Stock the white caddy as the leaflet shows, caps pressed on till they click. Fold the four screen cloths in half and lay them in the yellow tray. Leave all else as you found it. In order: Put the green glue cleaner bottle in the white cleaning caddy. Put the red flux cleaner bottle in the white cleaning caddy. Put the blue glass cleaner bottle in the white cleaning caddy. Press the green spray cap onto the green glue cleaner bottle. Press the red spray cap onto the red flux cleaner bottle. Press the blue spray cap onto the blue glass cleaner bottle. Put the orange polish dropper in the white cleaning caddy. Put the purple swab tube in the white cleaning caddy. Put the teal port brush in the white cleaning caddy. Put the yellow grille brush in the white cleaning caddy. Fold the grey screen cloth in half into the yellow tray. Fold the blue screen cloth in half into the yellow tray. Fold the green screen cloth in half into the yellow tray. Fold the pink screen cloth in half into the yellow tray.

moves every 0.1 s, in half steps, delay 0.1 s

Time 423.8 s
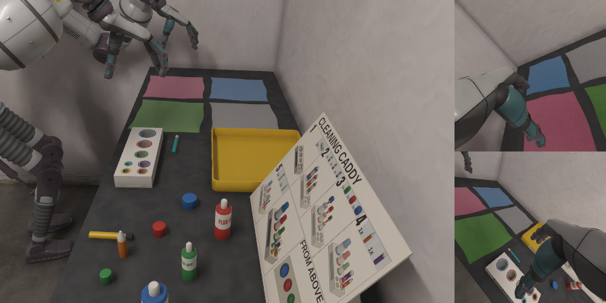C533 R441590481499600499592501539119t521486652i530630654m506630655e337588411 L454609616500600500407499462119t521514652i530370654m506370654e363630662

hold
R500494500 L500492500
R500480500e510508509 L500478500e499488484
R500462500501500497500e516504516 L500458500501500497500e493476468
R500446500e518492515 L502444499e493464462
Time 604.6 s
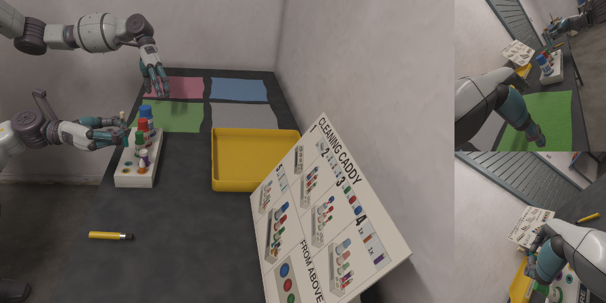C533 R440619449589500545545501411000t524543633i527570635m509555581e286639391 L440632544514596478450526582119t521514652i530370654m506370654e313602594

R500540500
R500530500
R500518500
hold
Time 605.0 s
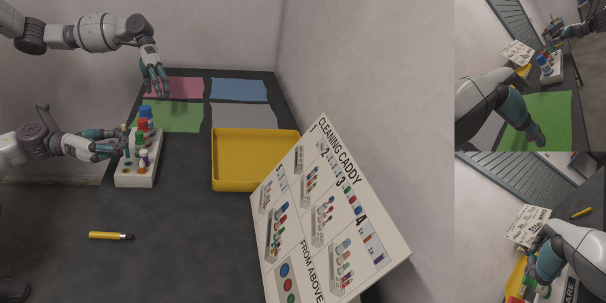C533 R439628449589500545545500411000t524543633i527570635m509555581e284639391 L440632544514596478450526582119t521514652i530370654m506370654e313602594

hold
R498506501
R499512503499500503500
R499518504
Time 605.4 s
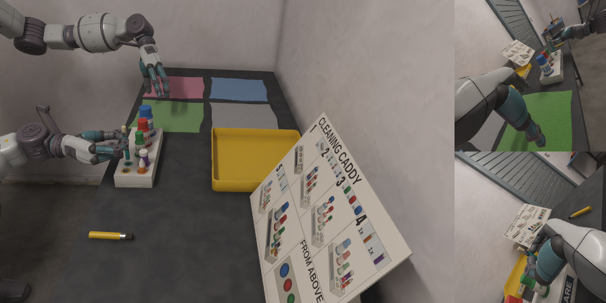C533 R439629449589501545545501411000t524543633i527570635m509555581e284639392 L440632544514596478450526582119t521514652i530370654m506370654e313602594

R499516504501500502500
R499518503
R500514500
R500508500
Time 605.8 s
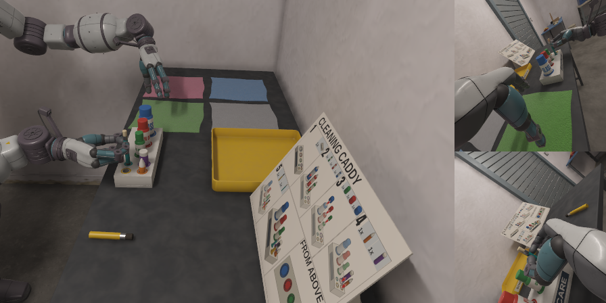C533 R439632450589502545545501411000t524543633i527570635m509555581e283640392 L440632544514596478450526582119t521514652i530370654m506370654e313602594

R500502500
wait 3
R500502500
R500504500
R500506500
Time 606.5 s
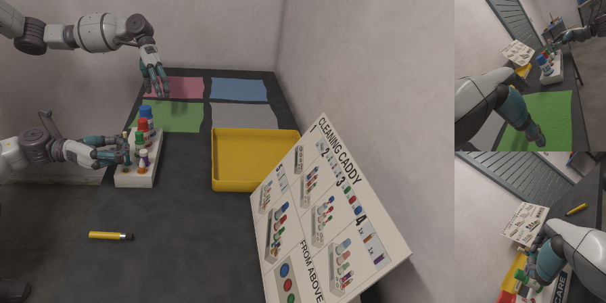C533 R439633450589502545545501411000t524543633i527570635m509555581e283640392 L440632544514596478450526582119t521514652i530370654m506370654e313602594

R500506500
R500508500
R500508500
R500508500
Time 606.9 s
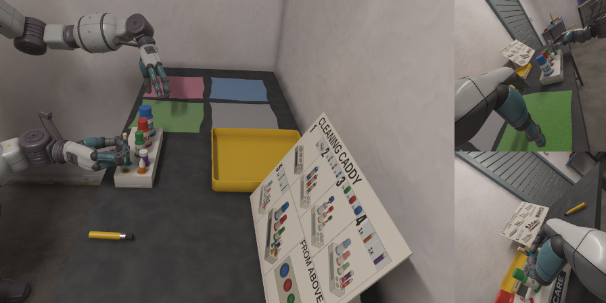C533 R439634450589501545545501411000t524543633i527570635m509555581e283640392 L440632544514596478450526582119t521514652i530370654m506370654e313602594

R500508500
R500508500
R500506500
R500506500
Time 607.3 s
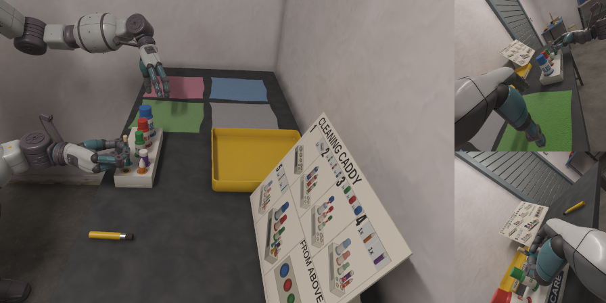C533 R439636450589502545545501411000t524543633i527570635m509555581e283640392 L440632544514596478450526582119t521514652i530370654m506370654e313602594

R500506500e491502518
R500508500e483504531
R500508500e481504536
R500506500e480502539
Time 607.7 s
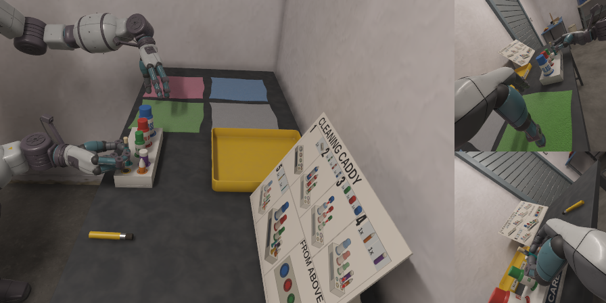C533 R439637450589502545545501411000t524543633i527570635m509555581e281640396 L440632544514596478450526582119t521514652i530370654m506370654e313602594

R500504500e479502543
R500508500e477500550
R499510498e472498560
R499504498500502500500e478498554
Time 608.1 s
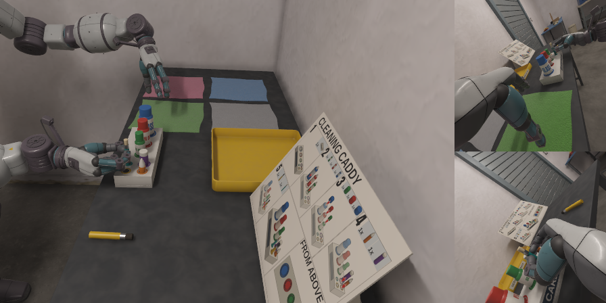C533 R439639450589502545545501411000t524543633i527570635m509555581e275640408 L440632544514596478450526582119t521514652i530370654m506370654e313602594

Re489498529
hold
R502500499e498500507
Re497500510
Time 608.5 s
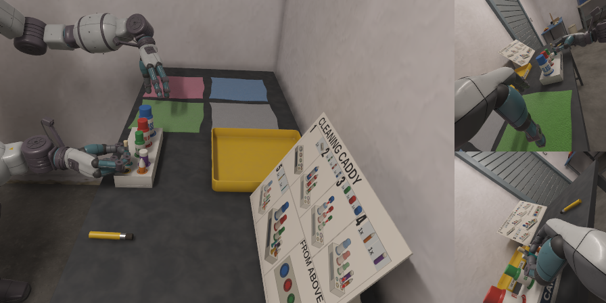C533 R439639450589502545545501411000t524543633i527570635m509555581e274640412 L440632544514596478450527582119t521514652i530370654m506370654e313602594

hold
R500496500
hold
hold
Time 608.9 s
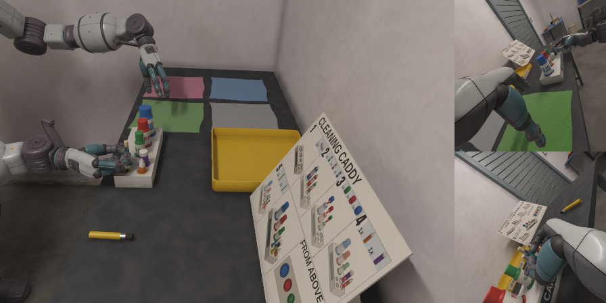C533 R439640450589502545545501411000t524543633i527570635m509555581e273640413 L440632544514596478450526582119t521514652i530370654m506370654e313602594

hold
hold
hold
hold
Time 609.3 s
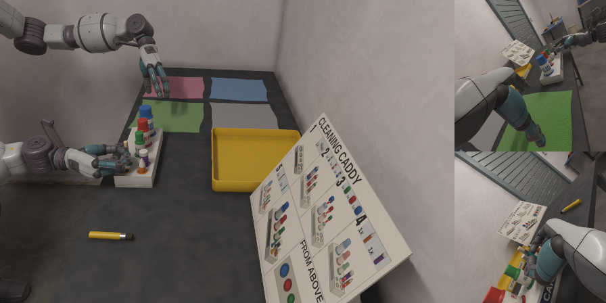C533 R439640450589502545545501411000t524543633i527570635m509555581e273640413 L440632544514596478450526582119t521514652i530370654m506370654e313602594

hold
hold
Rt500502500i500498500
Rt499500500i500499500
Rt500499500i500501500
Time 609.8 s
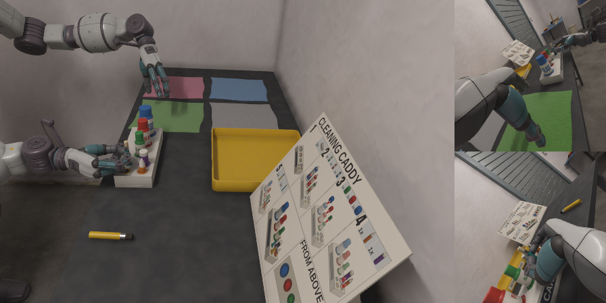C533 R439640450589502545545501411000t524543633i527570636m509555581e273640413 L440632544514596478450526582119t521514652i530370654m506370654e313602594

hold
Rt501499499i500502499
Rt501498500
Rt500495500i499505500m500500501
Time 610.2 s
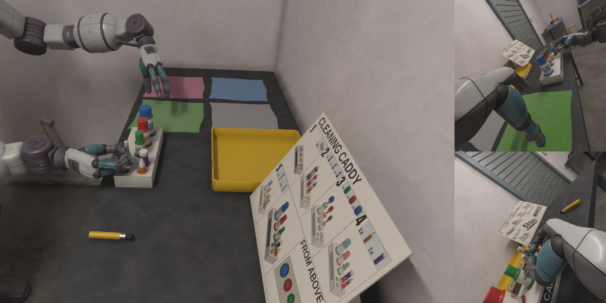C533 R439640450589502545545501411002t525541633i527572635m509555581e273640413 L440632544514596478450526582119t521514652i530370654m506370654e313602594

Rt500492501i499509500m500499505
Ri499509500m500500507
Rm500500507
Rm500500506
